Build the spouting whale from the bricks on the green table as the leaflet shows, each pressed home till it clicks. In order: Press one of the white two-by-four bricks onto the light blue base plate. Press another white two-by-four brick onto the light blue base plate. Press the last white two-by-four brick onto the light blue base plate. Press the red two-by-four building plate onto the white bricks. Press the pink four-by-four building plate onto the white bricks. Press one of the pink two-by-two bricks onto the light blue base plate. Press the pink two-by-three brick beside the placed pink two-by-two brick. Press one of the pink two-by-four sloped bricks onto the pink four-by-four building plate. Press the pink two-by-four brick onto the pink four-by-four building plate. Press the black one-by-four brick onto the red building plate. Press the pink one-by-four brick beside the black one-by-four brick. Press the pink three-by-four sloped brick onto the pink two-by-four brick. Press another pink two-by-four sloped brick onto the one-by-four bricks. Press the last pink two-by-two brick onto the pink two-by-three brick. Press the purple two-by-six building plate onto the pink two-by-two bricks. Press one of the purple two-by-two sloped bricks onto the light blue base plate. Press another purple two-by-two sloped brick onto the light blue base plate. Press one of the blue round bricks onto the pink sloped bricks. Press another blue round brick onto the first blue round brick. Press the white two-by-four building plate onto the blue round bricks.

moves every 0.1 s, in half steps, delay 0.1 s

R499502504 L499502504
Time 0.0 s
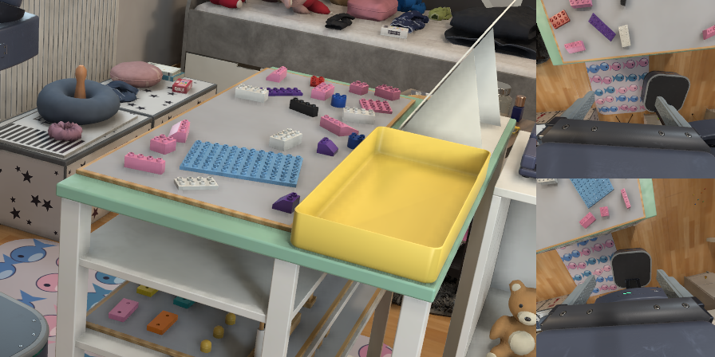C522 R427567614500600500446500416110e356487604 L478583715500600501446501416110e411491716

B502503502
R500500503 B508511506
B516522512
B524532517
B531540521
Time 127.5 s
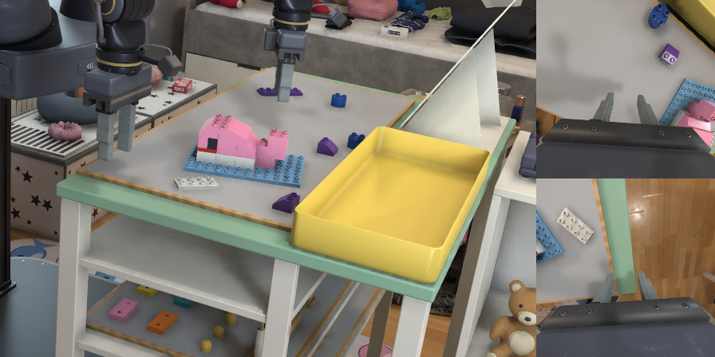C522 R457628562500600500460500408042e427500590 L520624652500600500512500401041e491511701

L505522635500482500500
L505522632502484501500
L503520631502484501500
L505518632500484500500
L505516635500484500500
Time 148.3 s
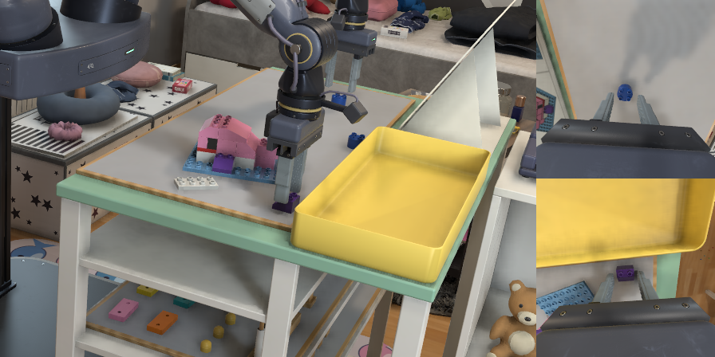C522 R522637561500600500461500408042e465535595 L553632705500600500411500546041e504530749

R499508502500500500460
R499504502500500500460
hold
hold
R498500503498500499469
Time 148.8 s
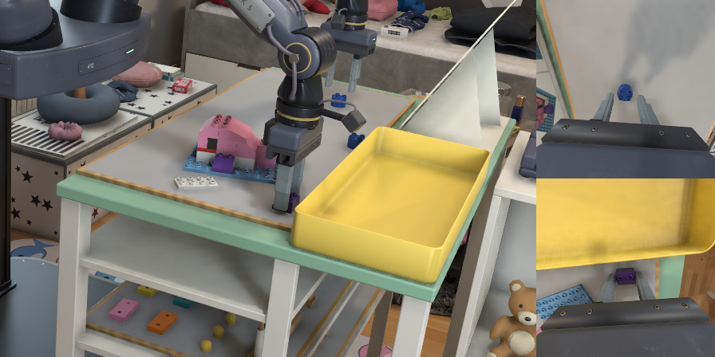C522 R522640561500600500461500408031e465537594 L553632705500600500411500546041e504530749

R498496503
R499484504500500500500
R498468506500502500500
R494438518500510500500
R485416534500520500500
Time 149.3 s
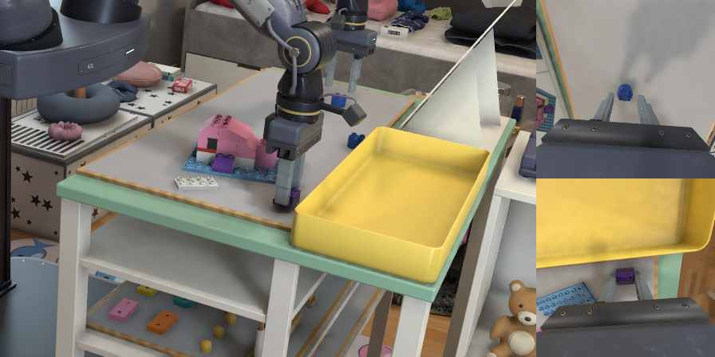C522 R522636562500600500461500408031e464534595 L553632705500600500411500546041e504530749

R478416558500536500500
R468432578500552500500
R461462598502564501500
R457484607502572501500
R454498615500576503500
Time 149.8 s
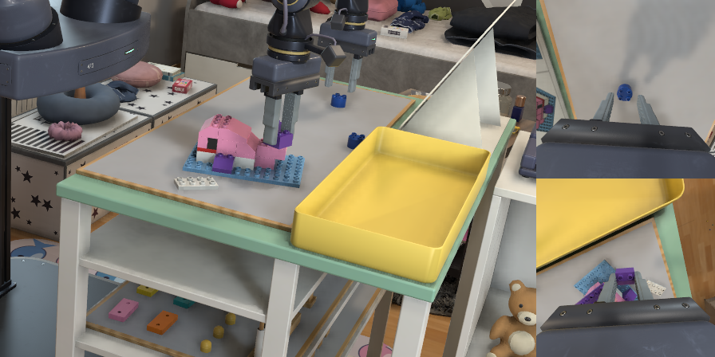C522 R516619577501600500431500428031e457515606 L553632705500600500411500546041e504530749

R452500616499578502500
R454500610500574500500e481468570
R457500607500572500500e479472566
R464502590500560500500e482480551
R471506570502548501500
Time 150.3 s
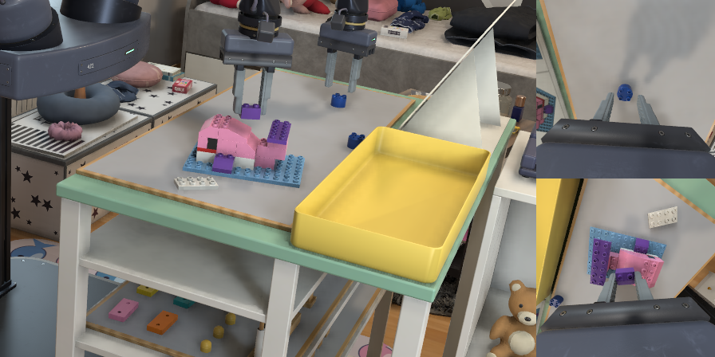C522 R504618605500600500401500486031e452505629 L553632705500600500411500546041e504530749

R482508541502530501500
R490510525500516500500
hold
R498502506
hold
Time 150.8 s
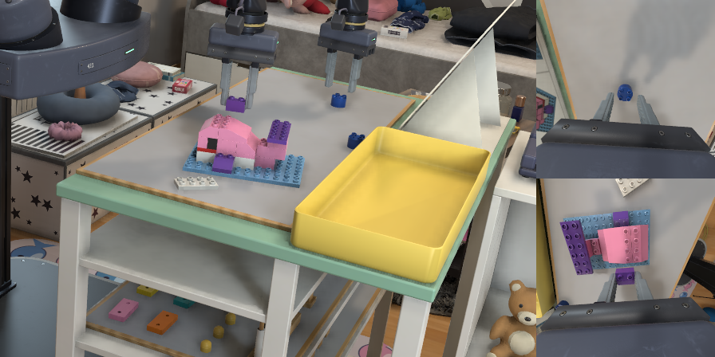C522 R500620615500600500401500511031e451504638 L553632705500600500411500546041e504530749

hold
R500516503
R503532502
R502558501
R500572503
R499566502
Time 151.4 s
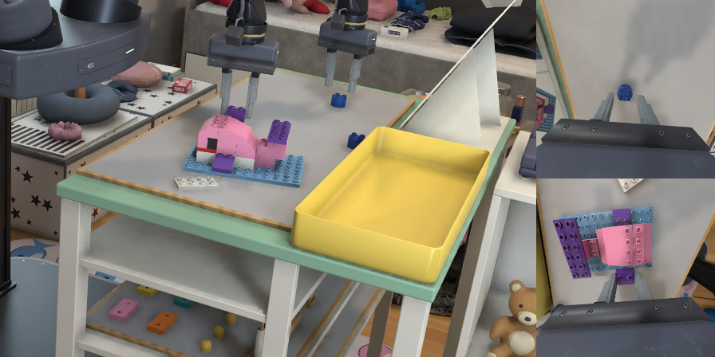C522 R500626615500600500401500511031e455507637 L553632705500600500411500546041e504530749

R498546499
R498526496
R498514496
R498506499
R497504500
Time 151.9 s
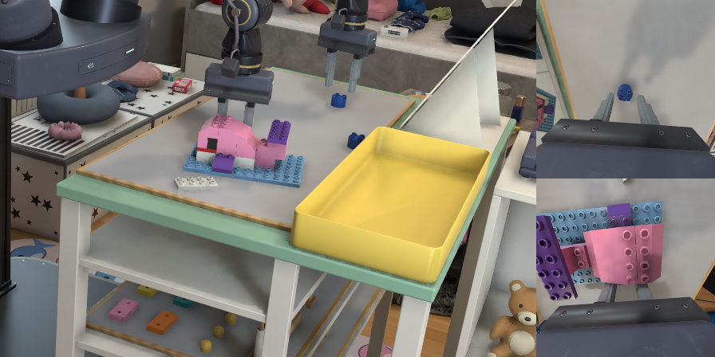C522 R500637614500600500401500511031e460514635 L553632705500600500411500546041e504530749

R500502500
R504502501
R503508502
R499514504
R496516505
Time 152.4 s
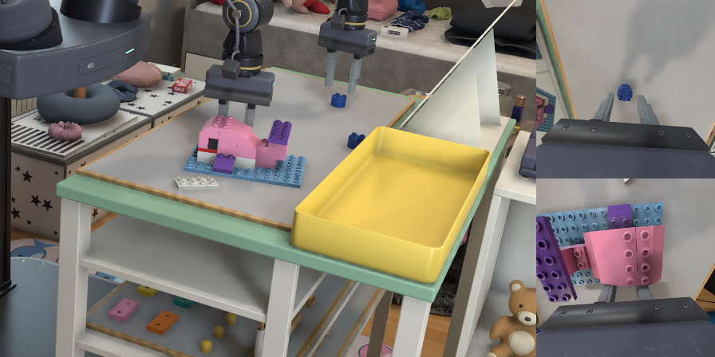C522 R500637613500600500401500511031e461514635 L553632705500600500411500546041e504530749

R496518505 L500502503
R496508505
R496504505
R498502506
hold
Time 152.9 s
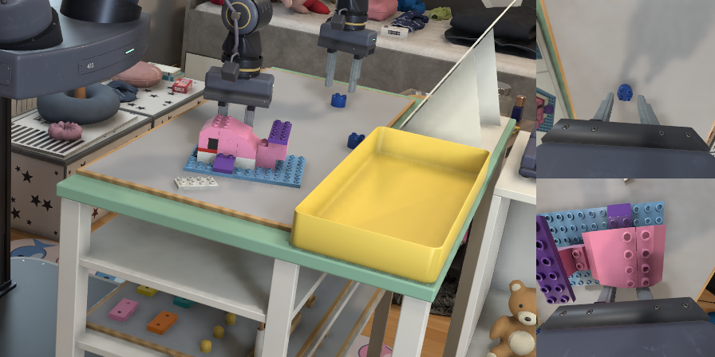C522 R500638613500600500401500511031e461514635 L553632705500600500411500546041e504530749

hold
hold
L500512503499506502500
L500524503499512502500
L500532503
L502534501
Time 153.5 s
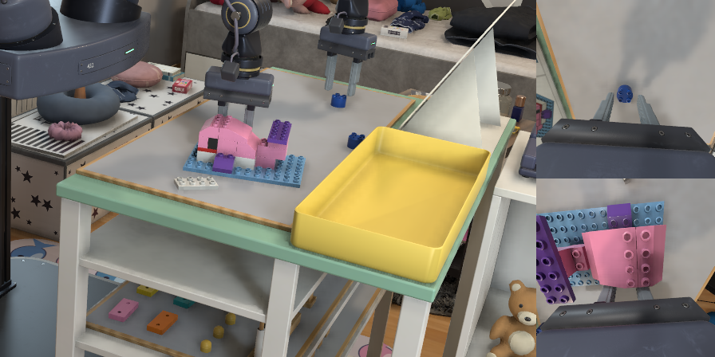C522 R500638614500600500401500511031e461514635 L553635705500600500414500551041e505532749

R499502502 L502528501
R499502502500498500515 L500518503500500500460
R499502502500498500507 L500508503500500500460
L500504503498500499460
L500502503498500499466
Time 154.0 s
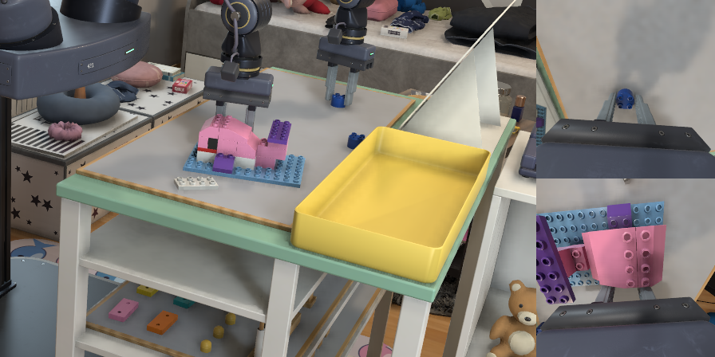C522 R500638614500600500401500510043e461514635 L553639705499600500414500551031e506535749

hold
hold
R500498503 L499500502
R500486503 L498488499
R500468503 L495470494500496500500
R499442504 L485440477500486500500
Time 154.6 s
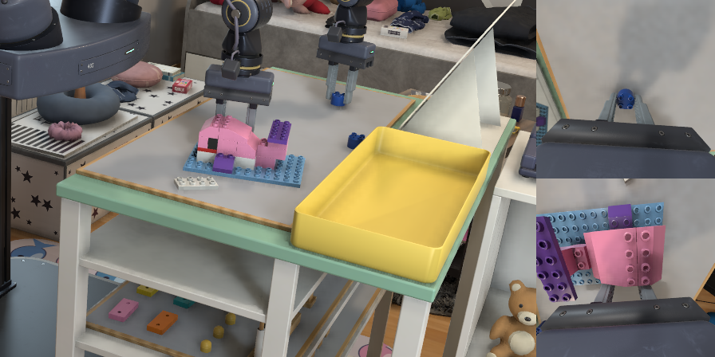C522 R500636614500600500400500510038e460514635 L553638705500600499414500551030e506534749

R499422502500500500536 L471418454500474500500
R498428499 L457418427500458500500
R498446496 L442432403499446502500e481442431
R491474481499496502500 L434462390500438503500e490460419
R484492464500492500500 L432484386499434502500
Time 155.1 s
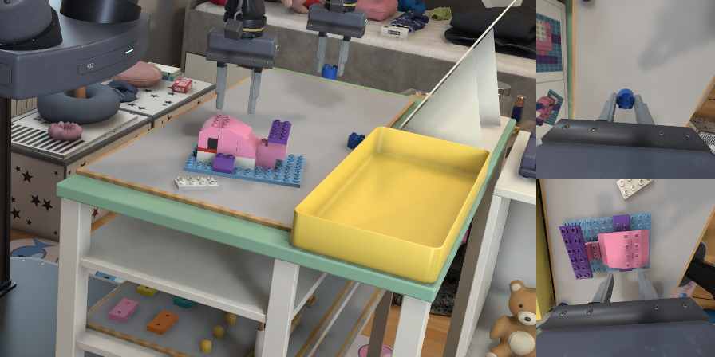C522 R499620613500600500400500510050e452504636 L543619687500600499402500520030e500520742

R473500436500486500500 L432498383500432500500
R464500417500482500500 L430502382500432500500
R456500404500480500500 L429502384500432500500
R455502398500478500500 L431502388499434502500
R453504394499476502500 L432500386497434500500
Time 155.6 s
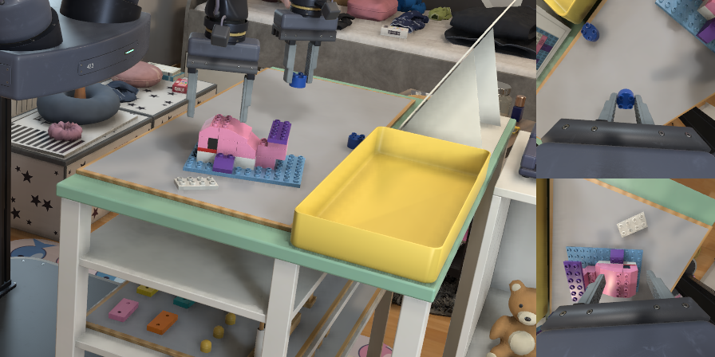C522 R491620593500600501400500495074e448502623 L525618657500600500408501461030e499515720

R453508391499476502500 L432500383497432500500e474508380
R455516395500478500500 L432500386500434500500e468512380
R455524398498478499500 L432502386500434500500
R462526410498480499500 L432502386500434500500
R469526430499486502500 L434502390498436499500
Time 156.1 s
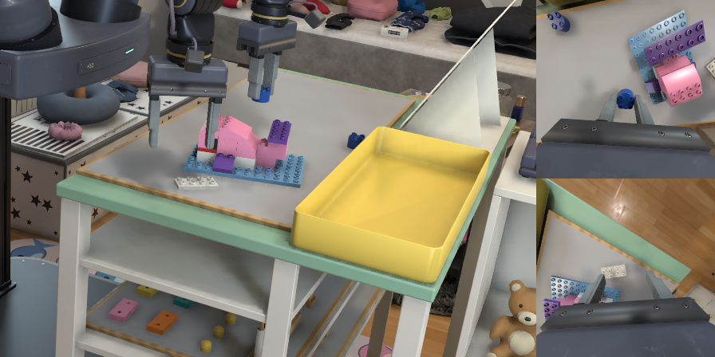C522 R480624564500600500403500474074e443503603 L508618626500600501446501416030e492515694

R478520452499490502500 L439502401498440499500
R487512473500494500500 L448502418498450499500
R494504491498496499500 L464504444497466500500
L478508466497480500500
R499500504 L491506486499490502500
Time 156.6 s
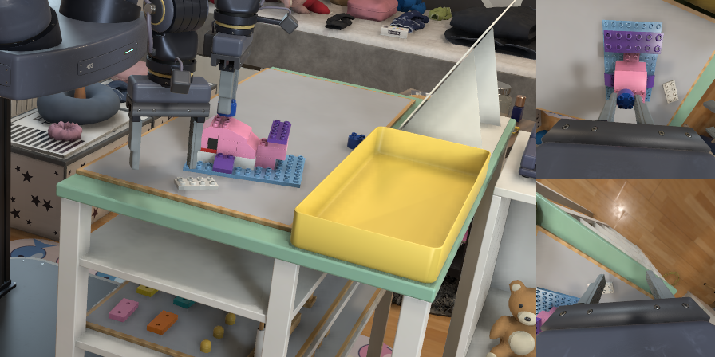C522 R475627555500600500405500468074e442507594 L495619604501600500486500401030e481519674

R500500503 L497504498500496500500
hold
hold
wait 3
R502500504
hold
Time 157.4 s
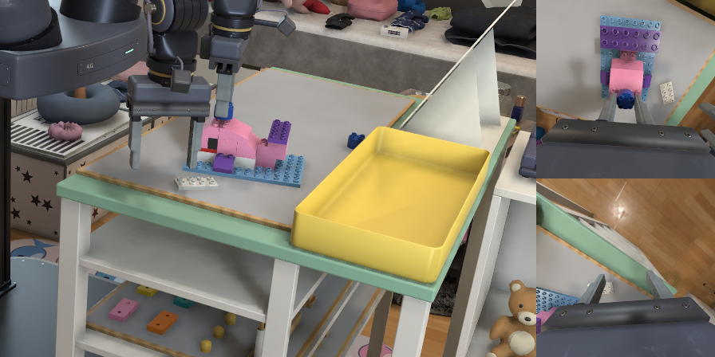C522 R475627555500600500405500468074e442507594 L495620602500600500489500401030e480521672

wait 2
L499504504
L501506506
L501510506
L501510506
L500508503
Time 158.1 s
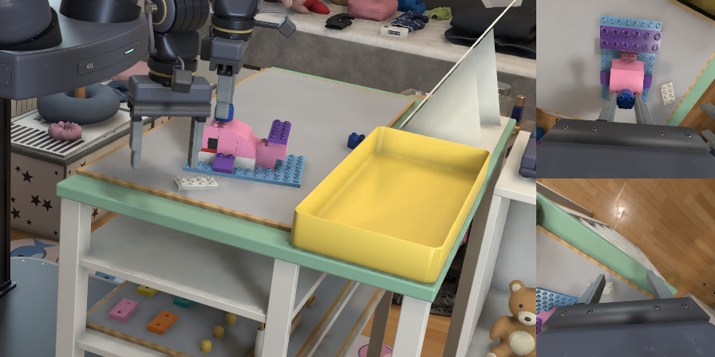C522 R476627555500600500405500468074e442507594 L495620602500600500489500401030e480521672

L499504502
L496504505
L496504509
L499504509
L505506506
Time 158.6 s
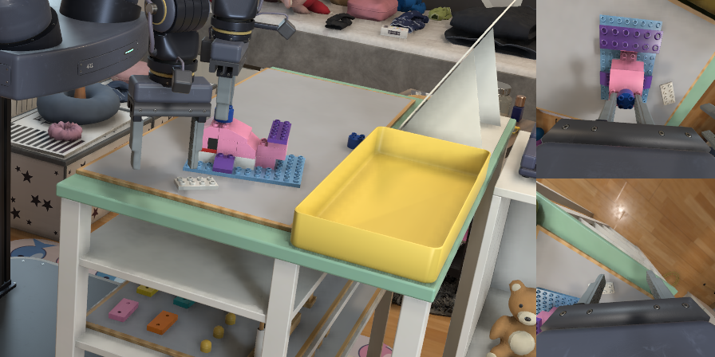C522 R476627555500600500405500468074e442507594 L495621602501600500489500401030e480521672

L504510505
L499518504
L496522505
L496520505
L496512505
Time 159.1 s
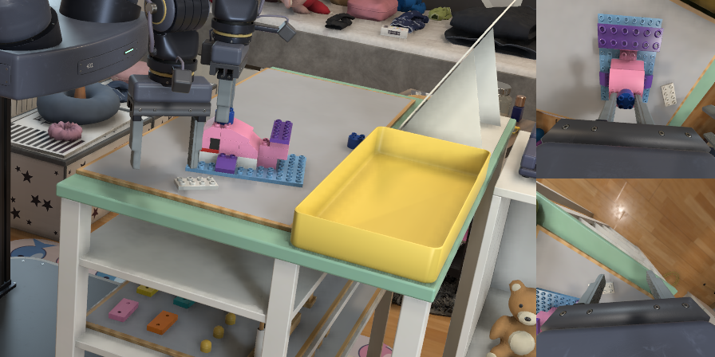C522 R476627555500600500405500468074e442507594 L495622603501600500489500401030e481522672

L498506503
L498504503
hold
hold
L498504503500500500514
L498504503500500500507
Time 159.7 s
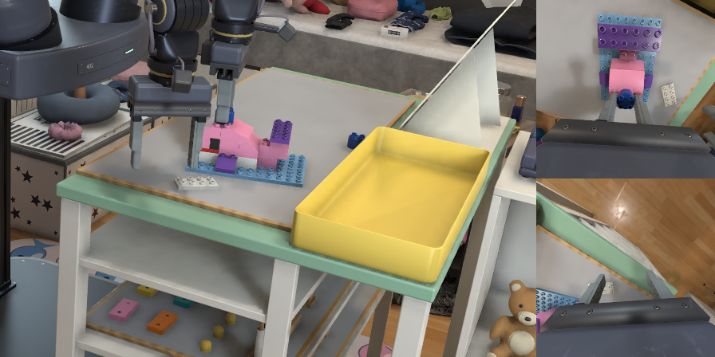C522 R476627555500600500405500468074e442507594 L495622602501600500489500401030e480522672

hold
hold
L499492504
L499478504
L501468506
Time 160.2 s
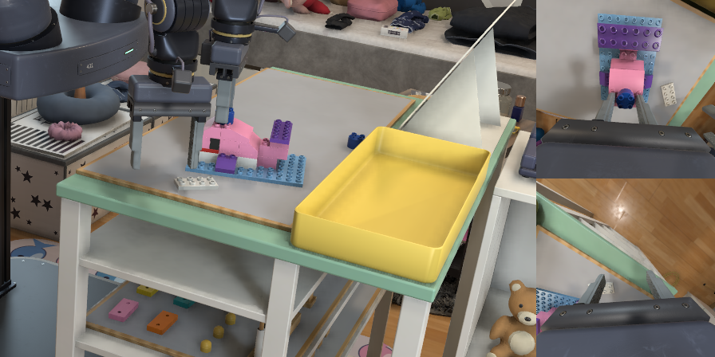C522 R476627555500600500405500468074e442507594 L495621602501600500489500401037e480522672

L506468509
L521474518500502500505e505510496
L540490529500504500500e517518500
L567500544500508500500e526520509
L585504557500510500500
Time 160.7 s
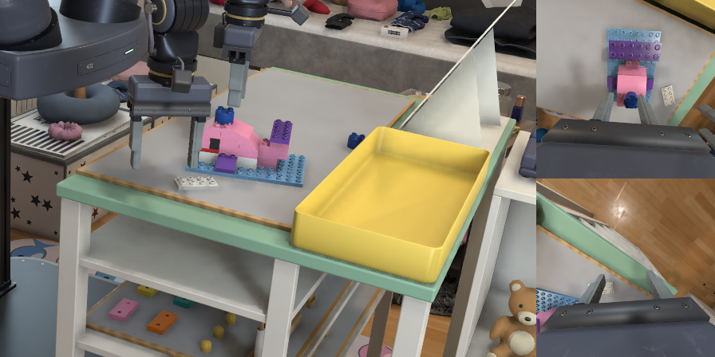C522 R476627555500600500405500468074e442507594 L501615606501600500487500401042e483519676

L601508569500512500500
L604516571500512500500
L607526571500512500500
L605536569500512500500
L609546572500514500500
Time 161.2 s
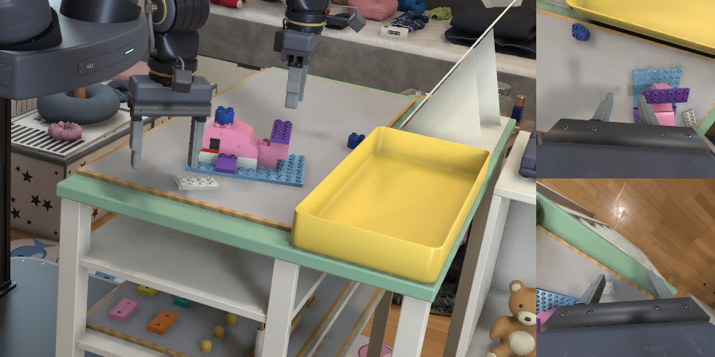C522 R476627555500600500405500468074e442507594 L527619623500600500476500403042e494523687

L605550569500512500500
L599548567500512500500
L584540558498510499500
L563530543498508499500
L542520531
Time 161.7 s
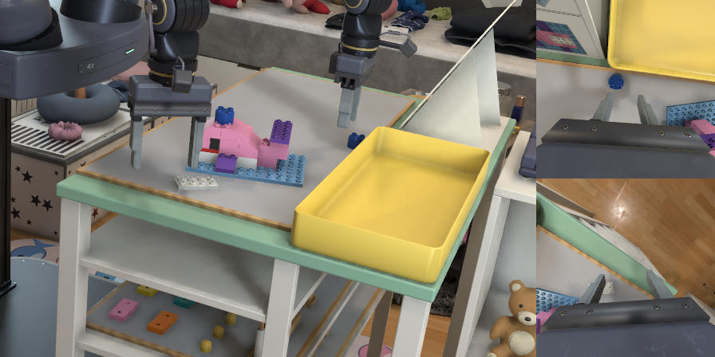C522 R476627555500600500405500468074e442507594 L552630639500600500467500406042e505537695

L523512516501502498500
hold
L499502504
hold
hold
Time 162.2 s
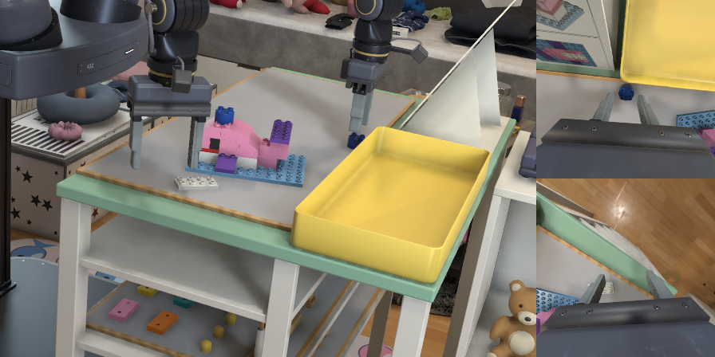C522 R476627555500600500405500468074e442507594 L557632641500600500465500406042e507541696

hold
L499512502499502502500
L500524500499504502500
L500534500
L499532502
L498526503
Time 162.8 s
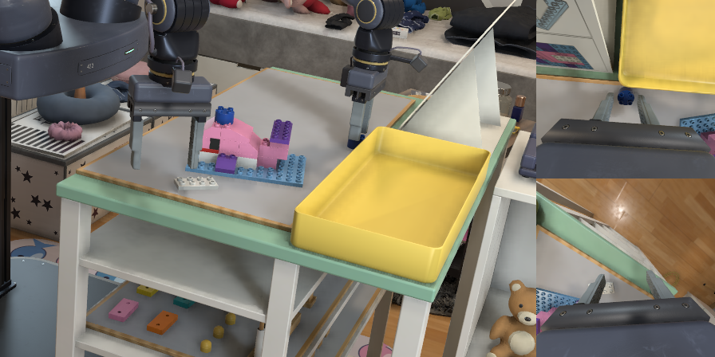C522 R476627555500600500405500468074e442507594 L557637641500600500464500407042e508544695

L498516503498500499460
L499508502500500500460
L498504503500500500460
L499502502500500500461
hold
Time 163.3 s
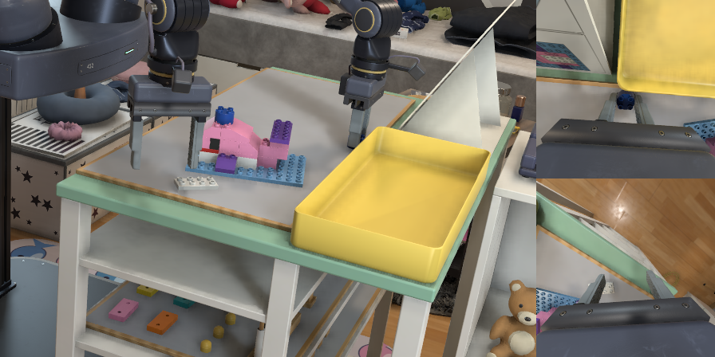C522 R476627555500600500405500468074e442507594 L557639641500600500464500407030e508546694

hold
L498500503
L496488502
L490468497
L472436487500498500500
L453412476500494500500
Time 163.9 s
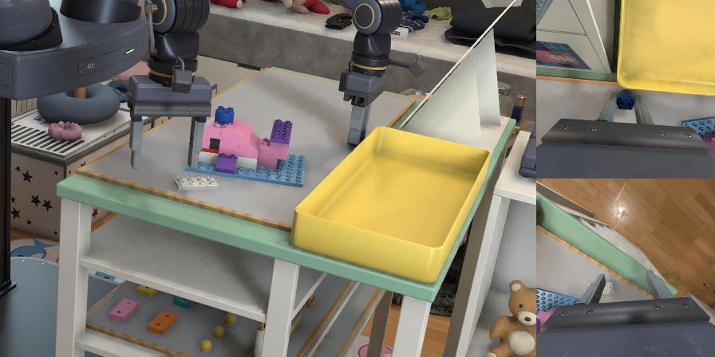C522 R476627555500600500405500468074e442507594 L556637640500600500464500407030e508544694

L429402461500490500500e460430476
L409412448499488502500
L393438439499488502500
L387468435500488500500
L383490432500486500500
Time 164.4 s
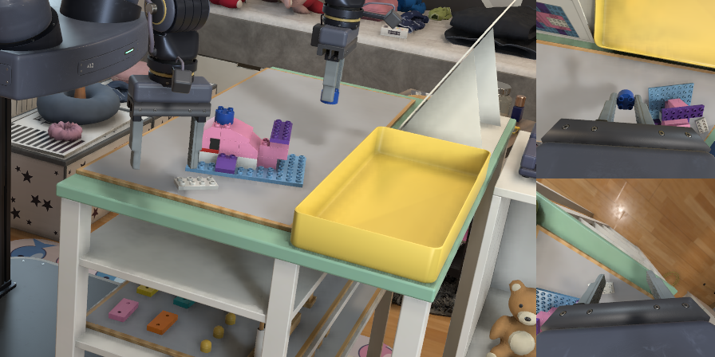C522 R476627555500600500405500468074e442507594 L538615629500600499471499404030e499525693

L387496435500486500500
L383500432499486502500
L387502435499486502500
L402504444500488500500
L417504454500490500500
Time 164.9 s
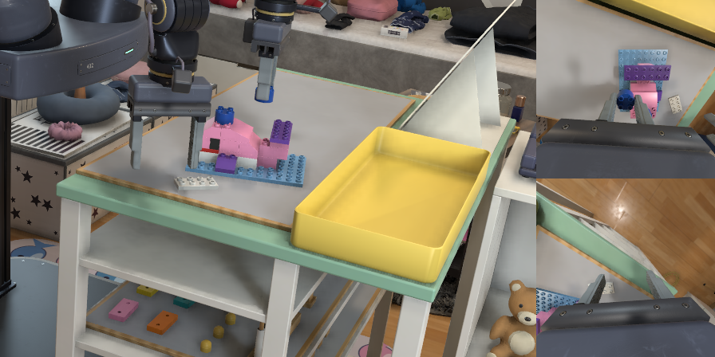C522 R476627555500600500405500468074e442507594 L508614611500600500484500401030e486519681

L441506469499492502500
L463506483
L483504493
L494502501
hold
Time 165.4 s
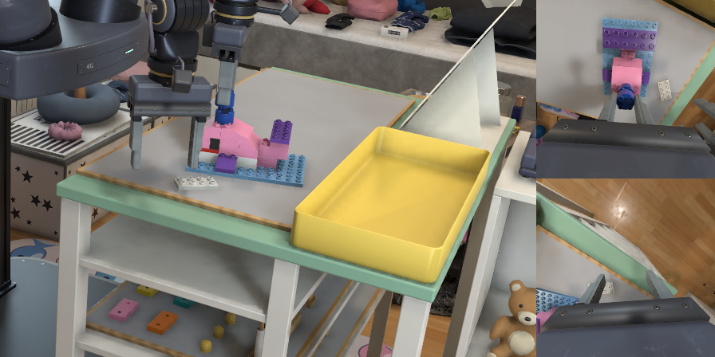C522 R476627555500600500405500468074e442507594 L495615602500600500489500401030e480518674

hold
hold
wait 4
L502504504501496498500
L505506504
L504510505
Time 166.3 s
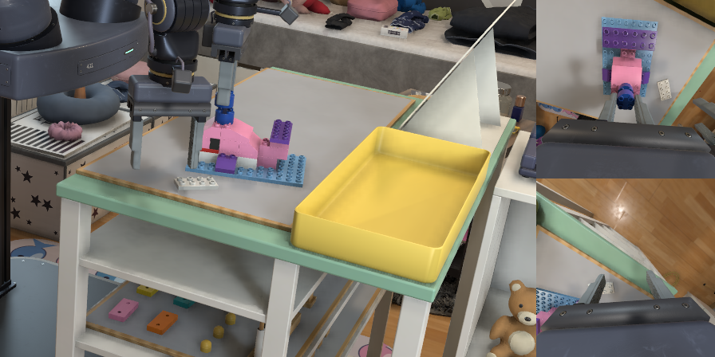C522 R476627555500600500405500468074e442507594 L495615602500600500490500400030e480519674

L501510506500498500500
L502508504
hold
L500502507
L496502509
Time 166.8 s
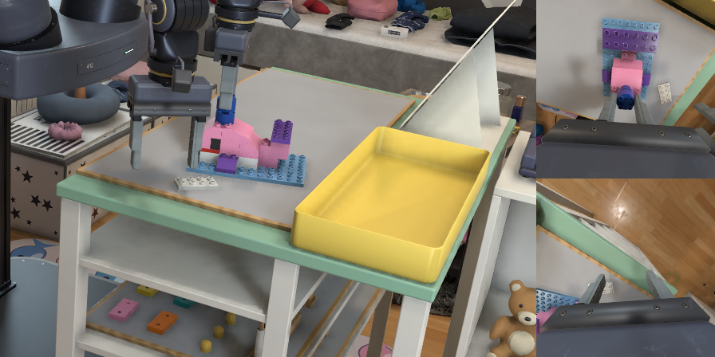C522 R476627555500600500405500468074e442507594 L496616602500600500492500400030e480520673

L495502504
L496504499
L498510499
L501516506
L501520506
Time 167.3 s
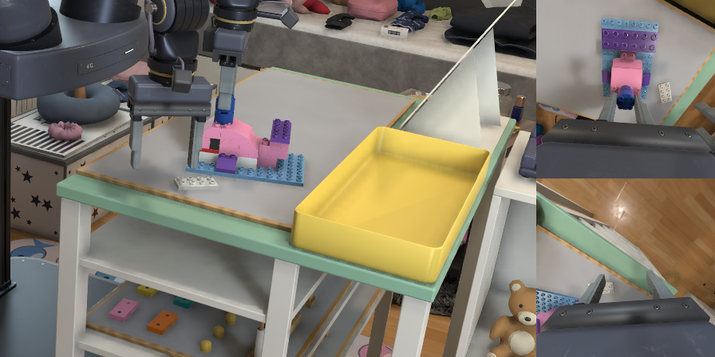C522 R476627555500600500405500468074e442507594 L495616602500600501492501400030e480520673

L500520507
L501512506
L501506506
L501504506
hold
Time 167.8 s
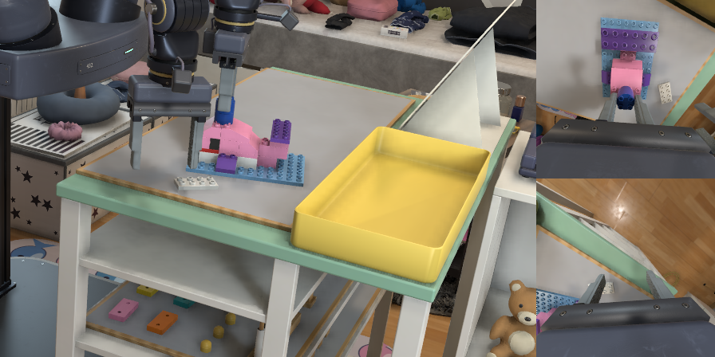C522 R476628555500600500405500468074e443507594 L495617602500600500492500400030e480520673

hold
L501504506500500500514
L501504506500500500507
hold
hold
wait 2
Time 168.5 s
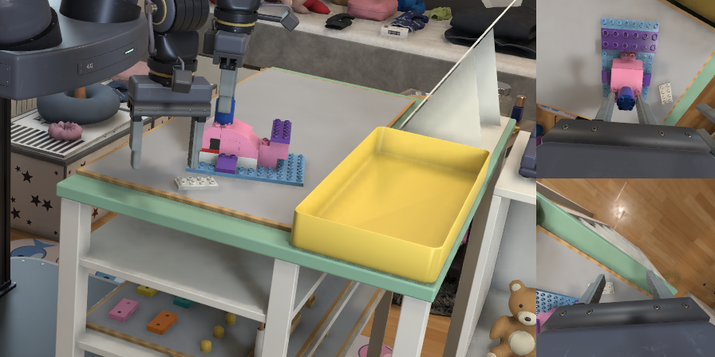C522 R476627555500600500405500468074e442507594 L495618603500600500492500400037e480520673

R500500507 L499492504
R503500512 L498478503
R512500524 L501468506
R520502537 L505468511
R528504550 L512474524e500502497
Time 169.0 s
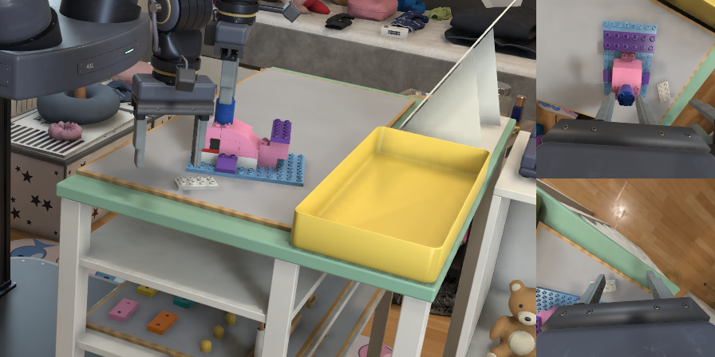C522 R477627557500600500405500468074e443507596 L496613603500600500492500400037e480518674

R535508560 L525488540e508502506
R536514563 L541498559e515500516
R530518557 L555502577e519496529
R523518544 L564506592e523496536
R516514529 L569516599e526500539
